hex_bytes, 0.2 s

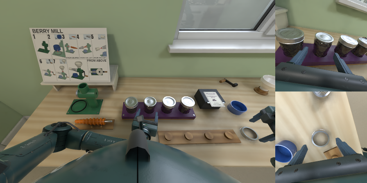R 587 500 213, 0 100 0, -26 0 -97, 92. L 53 485 296, 23 29 93, 97 0 -24, 82. Base. Head 0 47. Camera 564, 0 73 68, 100 0 0

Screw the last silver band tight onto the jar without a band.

8007FA8428008008002AF7FD80884E800800800423800800800800800
